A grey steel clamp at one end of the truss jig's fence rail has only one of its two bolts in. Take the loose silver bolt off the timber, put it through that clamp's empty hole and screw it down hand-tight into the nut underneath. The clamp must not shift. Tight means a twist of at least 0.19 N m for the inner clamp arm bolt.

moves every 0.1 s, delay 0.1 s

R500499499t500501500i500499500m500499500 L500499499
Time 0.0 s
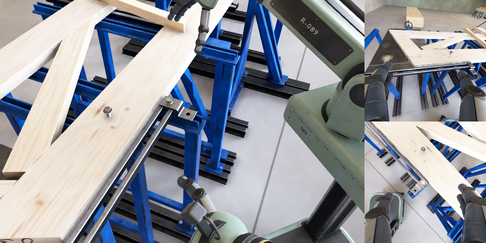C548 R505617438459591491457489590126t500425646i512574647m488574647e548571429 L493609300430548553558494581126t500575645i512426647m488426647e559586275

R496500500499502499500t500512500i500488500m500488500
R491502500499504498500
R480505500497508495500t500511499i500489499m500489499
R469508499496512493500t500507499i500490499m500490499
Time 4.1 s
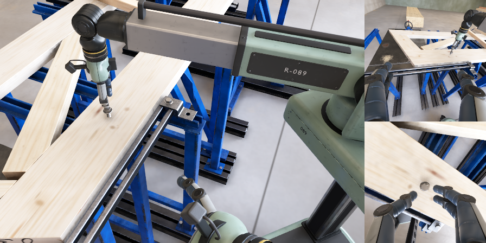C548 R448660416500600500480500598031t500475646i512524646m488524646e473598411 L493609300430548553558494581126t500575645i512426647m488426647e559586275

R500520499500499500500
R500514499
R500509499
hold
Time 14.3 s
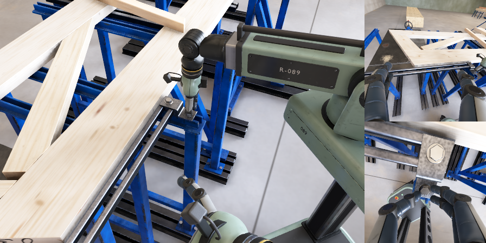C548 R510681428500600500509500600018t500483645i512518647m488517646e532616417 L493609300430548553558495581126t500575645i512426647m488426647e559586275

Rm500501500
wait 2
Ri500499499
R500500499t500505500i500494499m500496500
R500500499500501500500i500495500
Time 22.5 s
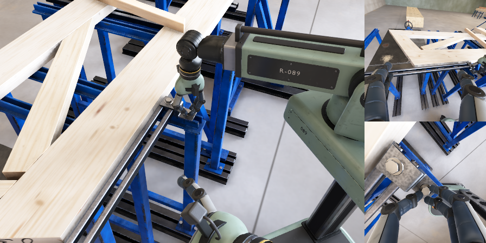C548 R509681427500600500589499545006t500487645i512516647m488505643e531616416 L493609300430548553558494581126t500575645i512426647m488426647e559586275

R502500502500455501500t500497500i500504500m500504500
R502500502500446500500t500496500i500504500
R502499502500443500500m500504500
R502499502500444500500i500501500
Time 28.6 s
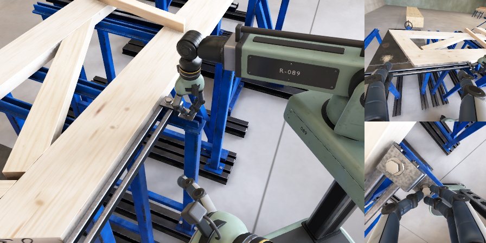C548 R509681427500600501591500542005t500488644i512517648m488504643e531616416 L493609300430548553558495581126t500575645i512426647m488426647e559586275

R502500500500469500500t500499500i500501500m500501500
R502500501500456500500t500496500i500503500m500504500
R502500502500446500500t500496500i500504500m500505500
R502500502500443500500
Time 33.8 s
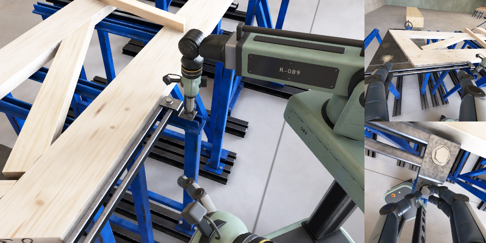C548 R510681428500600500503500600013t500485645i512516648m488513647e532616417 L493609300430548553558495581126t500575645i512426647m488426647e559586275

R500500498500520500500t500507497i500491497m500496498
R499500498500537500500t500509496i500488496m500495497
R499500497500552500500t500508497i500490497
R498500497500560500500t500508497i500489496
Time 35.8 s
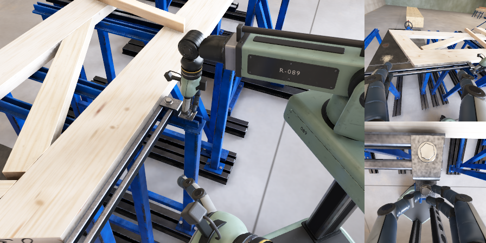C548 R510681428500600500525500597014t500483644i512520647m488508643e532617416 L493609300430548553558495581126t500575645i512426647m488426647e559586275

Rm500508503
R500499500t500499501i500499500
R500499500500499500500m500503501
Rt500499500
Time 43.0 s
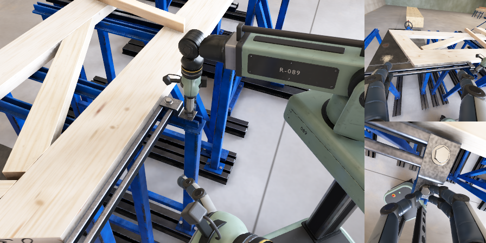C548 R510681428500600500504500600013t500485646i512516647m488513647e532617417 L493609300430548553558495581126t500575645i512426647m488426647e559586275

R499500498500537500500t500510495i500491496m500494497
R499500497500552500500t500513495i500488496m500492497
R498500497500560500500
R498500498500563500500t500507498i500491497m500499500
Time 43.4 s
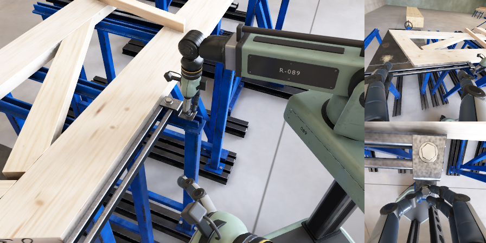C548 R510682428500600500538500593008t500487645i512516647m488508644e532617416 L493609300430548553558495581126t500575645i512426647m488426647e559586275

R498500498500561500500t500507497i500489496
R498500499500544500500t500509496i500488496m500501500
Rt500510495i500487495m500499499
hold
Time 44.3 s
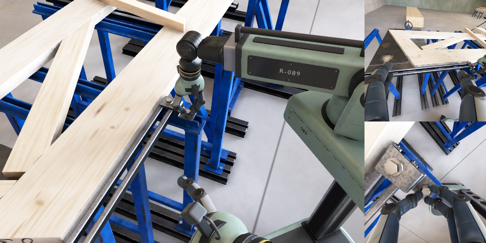C548 R509681427500600500591500542006t500487645i512517647m488504643e531617416 L493609300430548553558495581126t500575645i512426647m488426647e559586275

R502499500500469500500t500497500i500504500m500504500
R502499501500456500500m500504500
R502499502500446500500
R502499502500443500500t500498500i500499500m500505501
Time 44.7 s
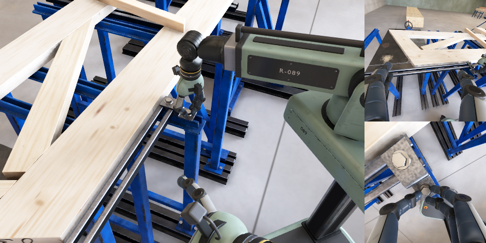C548 R509681427500600500574500567012t500484645i512519647m488507643e531617416 L493609300430548553558495581126t500575645i512426647m488426647e559586275

R502499502500444500500t500498500m500507502
R501500502500450500500m500506502
R501500501500466500500
Rt500499500m500503501
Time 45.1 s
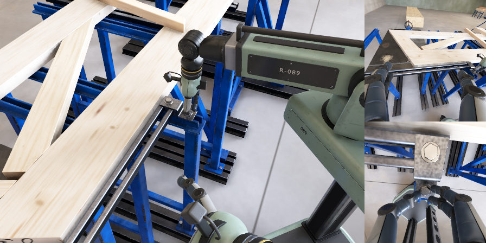C548 R510681428500600500518500598017t500482645i512519647m488513645e532617417 L493609300430548553558495581126t500575645i512426647m488426647e559586275

Rm500503501
hold
Rm500502501
Rt500504501i500494500m500497501
hold
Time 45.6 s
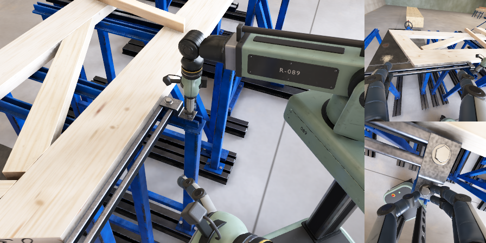C548 R510682428500600500503500600019t500481645i512518647m488517646e532617417 L493609300430548553558495581126t500575645i512426647m488426647e559586275

Rt500504500i500494499m500496500
R500500499500501500500t500505500i500498499m500495500
R500500499500505500500t500504498i500495498m500498499
R499500498500520500500t500508496i500491497m500495498
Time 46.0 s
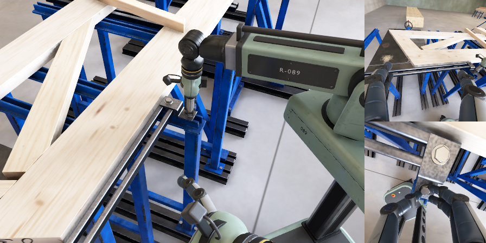C548 R510682428500600500504500600013t500485646i512516647m488513647e532617417 L493609300430548553558495581126t500575645i512426647m488426647e559586275

R499500498500537500500t500512494i500487495m500493496
R498500497500552500500t500509496i500490497m500496498
R498500497500560500500t500509496i500489496
R497500498499563500500t500510496i500488496m500499500
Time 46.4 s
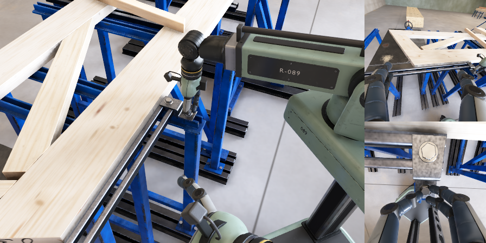C548 R510682428500600500538499593008t500487645i512516647m488507644e532617416 L493609300430548553558495581126t500575645i512426647m488426647e559586275

R497500498499561501500t500511495i500487495m500498499
R498499499500543501500
R499499499500523500500
Rt500509497i500488496m500501501
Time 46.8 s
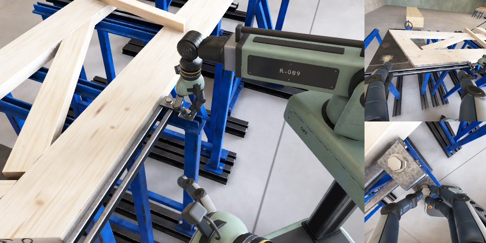C548 R509682427500600500588500547007t500487645i512516647m488506643e531617416 L493609300430548553558495581126t500575645i512426647m488426647e559586275

Rt500505498i500491497m500504502
Rt500503499i500492497
R500500500500499500500t500503499i500494498
R501499500500493500500t500501500i500498500m500499500
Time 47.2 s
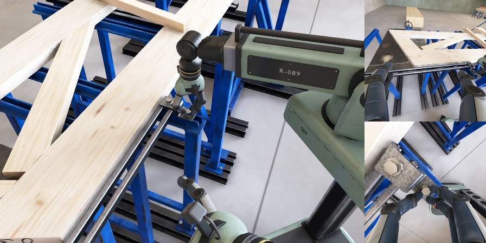C548 R509682427500600500591500542009t500486645i512516647m488508645e531617416 L493609300430548553558495581126t500575645i512426647m488426647e559586275

R501499500500484500500t500499500i500501500m500499499
R501499501500469500500t500497500i500504500m500501499
R502499501500456500500m500502499
R502499502500446500500
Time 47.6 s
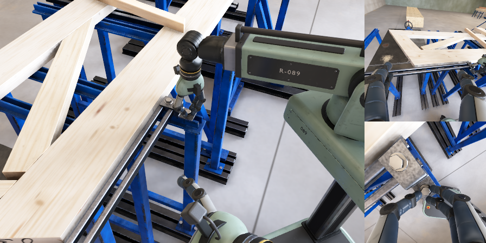C548 R509681427500600500583500556011t500485645i512518647m488508644e531617416 L493609300430548553558495581126t500575645i512426647m488426647e559586275

R502499502500443500500t500498500i500500499m500505501
R502499502500444500500i500499500m500506502
R501500502500450500500m500506502
R501500501500466500500t500499500i500499500m500504502
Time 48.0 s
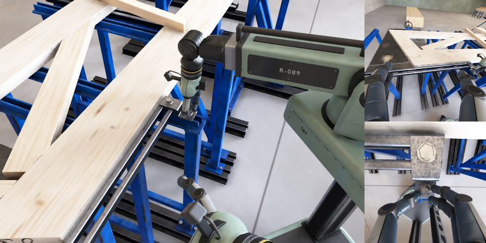C548 R510681428500600500525500597017t500482645i512519647m488513645e532617416 L493609300430548553558495581126t500575645i512426647m488426647e559586275

Rm500503501
Rm500502501
R500499499500499500500
hold
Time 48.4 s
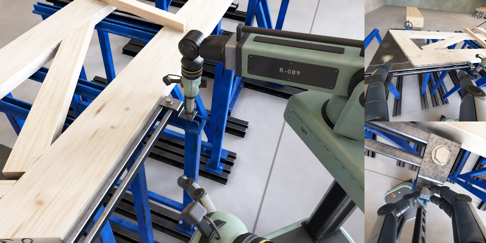C548 R510682428500600500504500600019t500481645i512518647m488517646e532617417 L493609300430548553558495581126t500575645i512426647m488426647e559586275

hold
Rt500505500i500495500m500495500
hold
R500499499500502500500t500505500i500495500
R500500499500505500500t500501500i500498499
R500500498500520500500t500505498i500495498m500498499
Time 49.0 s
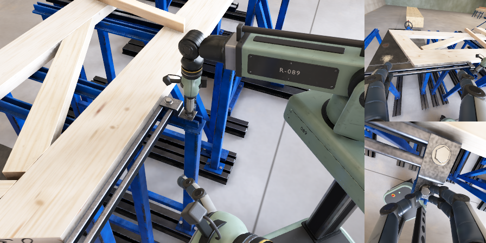C548 R510682428500600500504500600013t500485646i512516647m488513646e532617417 L493609300430548553558495581126t500575645i512426647m488426647e559586275

R499500498500537500500t500509496i500491497m500494498
R499500497500552500500t500513494i500489496m500492496
R498500497500560500500t500512495
R498500498500563500500t500509496m500497499
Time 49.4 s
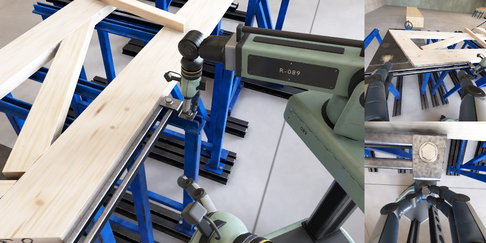C548 R510682428500600500538500593008t500487645i512516647m488508645e532617416 L493609300430548553558495581126t500575645i512426647m488426647e559586275

R498499498499561500500t500507497i500489497m500501501
R498499499499543500500t500509497i500488496m500500501
R499499499500523500500t500510496m500499500
Rt500511495i500487495m500498499
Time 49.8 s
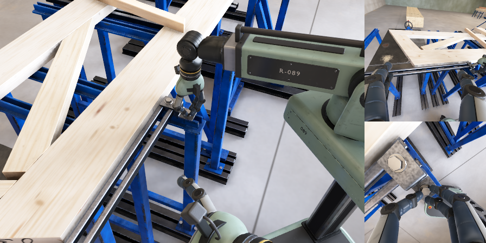C548 R509682427500600500588500547007t500487645i512516647m488506644e531617416 L493609300430548553558494581126t500575645i512426647m488426647e559586275

Rt500509496i500488496m500500499
Rt500507497i500489496m500501500
R501500500500499501500t500506498i500491497
R501499500500493501500t500502499i500497499m500500501
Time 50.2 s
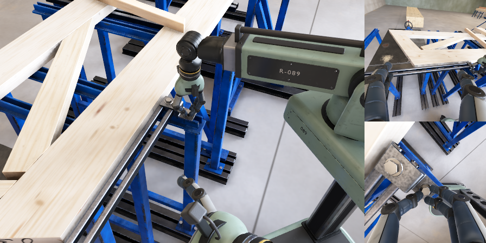C548 R509682427500600500591500542006t500487645i512517647m488505643e531617416 L493609300430548553558495581126t500575645i512426647m488426647e559586275

R501499500499484500500t500499500i500501500m500501500
R502499501500469500500t500497500i500504500m500503500
R502499501500456500500t500497500i500504500
R502499501500446500500m500503500
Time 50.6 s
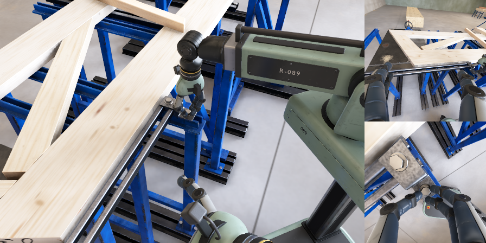C548 R509682427500600500579500561011t500485645i512518647m488507643e531617416 L493609300430548553558495581126t500575645i512426647m488426647e559586275

R502499502500443500500i500499500m500503501
R502499502500444500500t500498500m500506502
R501499502500450500500m500507502
R501499501500466500500
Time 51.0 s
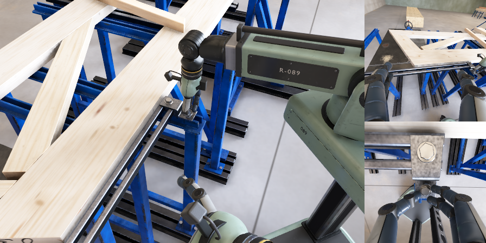C548 R510681428500600500525500597016t500482645i512519647m488511645e532617417 L493609300430548553558495581126t500575645i512426647m488426647e559586275

Rm500504501
Rm500503501
Rt500499500
hold
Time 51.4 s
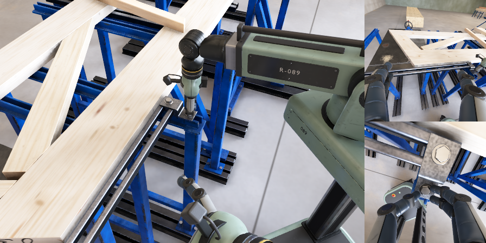C548 R510681428500600500503500600019t500481645i512518647m488517646e532617417 L493609300430548553558495581126t500575645i512426647m488426647e559586275

Rt500504500i500494499m500496500
R499500499
Rm500496500
R500501499500501500500t500504500i500500499m500496500
R500500499500505500500t500501500i500498499m500501500
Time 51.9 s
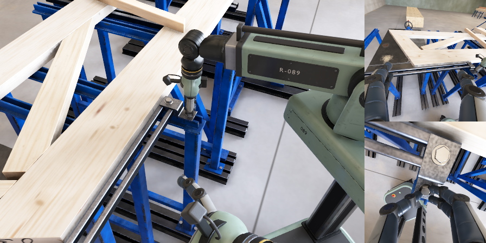C548 R510682428500600500504500600013t500485645i512516647m488513646e532617417 L493609300430548553558495581126t500575645i512426647m488426647e559586275

R500500498500520500500t500505498i500494498m500498499
R499500498500537500500t500509496i500490497m500495498
R499500497500552500500i500489497m500493498
R498500497500560500500t500505498i500492498m500498499
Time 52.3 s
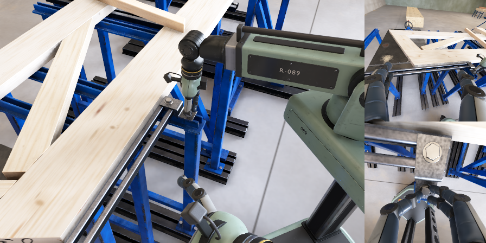C548 R510682428500600500530500595010t500487645i512517647m488510645e532617417 L493609300430548553558495581126t500575645i512426647m488426647e559586275

R497500498500563500500t500505498i500491498m500499500
R497500498500561500500t500507497i500490497
R498500499500543500500t500508496i500489496m500498499
R499500499500523500500t500509496i500488496m500497499
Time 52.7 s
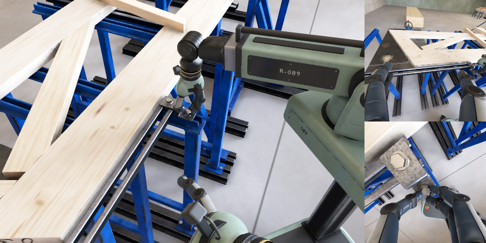C548 R509682427500600500585500552008t500487645i512516647m488508645e531617416 L493609300430548553558495581126t500575645i512426647m488426647e559586275

Rt500510496
Ri500487496m500498499
Rm500498499
R500500500499499500500t500508497i500490497m500499500
R501499500499492500500t500502499i500496499
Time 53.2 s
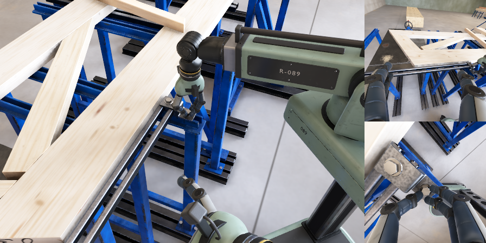C548 R509682427500600501591500541006t500487644i512516647m488505643e531617416 L493609300430548553558495581126t500575645i512426647m488426647e559586275

R501499500499483500500t500499500i500501500m500502501
R502499500500469500500t500497500i500503500m500504501
R502500501500456500500t500497500i500504500m500505500
R502500502500447500500
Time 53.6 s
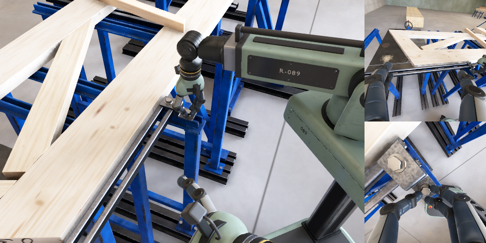C548 R509682427500600500583500556009t500486645i512518647m488506644e531617416 L493609300430548553558495581126t500575645i512426647m488426647e559586275

R502499502500443500500t500498500i500499500m500506501
R502499502500444500500m500507502
R501499502500450500500t500498500m500507502
R501499501500466500500t500498501m500505502
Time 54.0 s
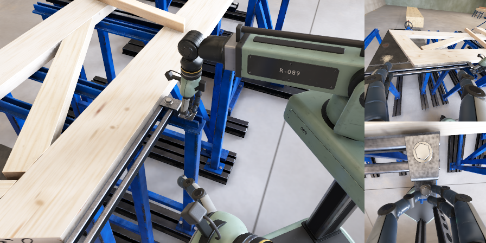C548 R510682428500600500533500594015t500483645i512519647m488512645e532617416 L493609300430548553558495581126t500575645i512426647m488426647e559586275

Rm500503501
hold
hold
Rm500501500
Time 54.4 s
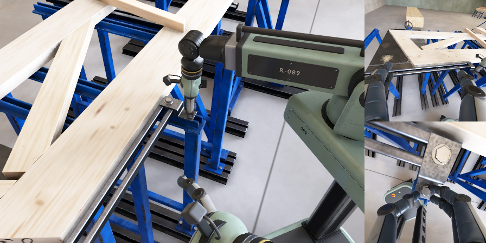C548 R510682428500600500503500600019t500481646i512518647m488517646e532617417 L493609300430548553558495581126t500575645i512426647m488426647e559586275

Rt500505500i500494499m500496500
hold
R500500500t500505500i500497500m500496500
R500500499500501500500t500505500i500500499m500496500
R500500499500505500500t500503499i500497499m500499500
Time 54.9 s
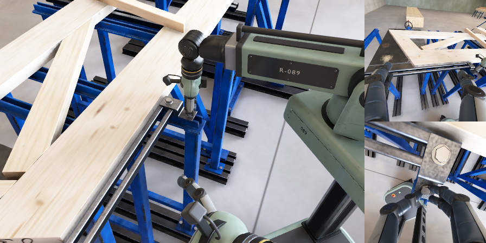C548 R510682428500600500504500600013t500485646i512516647m488514646e532617417 L493609300430548553558495581126t500575645i512426647m488426647e559586275

R499500499500520500500t500507497i500493498m500496499
R499500498500537500500t500508496i500490497m500495498
R498500497500552500500t500505498i500493498m500498499
R498500497500560500500t500506497i500493498m500499499
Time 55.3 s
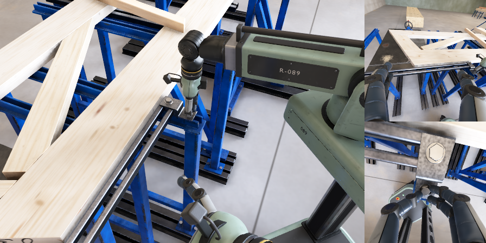C548 R510682428500600500516500599010t500486646i512516647m488511646e532617417 L493609300430548553558495581126t500575645i512426647m488426647e559586275

R498500498500563500500t500505498m500501500
R497500498500561500500t500506497i500492497m500499499
R498500499500543500500t500508497i500491497
R499500499500523500500t500507498i500492498
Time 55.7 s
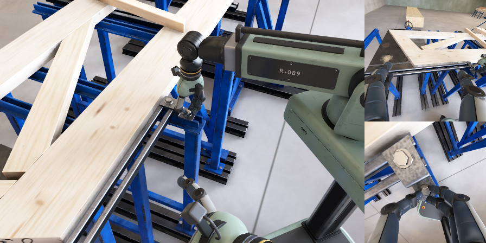C548 R509682427500600500581500559009t500486645i512516647m488509645e531617416 L493609300430548553558495581126t500575645i512426647m488426647e559586275

Rt500504498i500493498m500501500
Rt500505498m500501501
Rt500506497i500492497
R500499500500498500500t500505498i500494498m500499500
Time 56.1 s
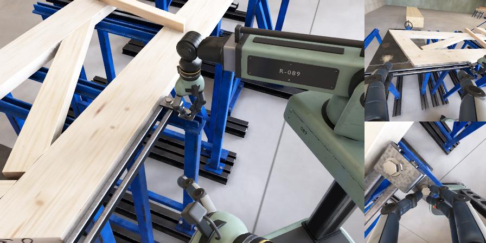C548 R509682427500600500591500541009t500486645i512516647m488509644e531617416 L493609300430548553558495581126t500575645i512426647m488426647e559586275

R500499500500492500500t500502499i500498499m500499499
R501499500500484500500t500499500i500501500m500501499
R502499501500469501500t500497500i500503500m500504500
R502499501500456501500t500497500i500503500
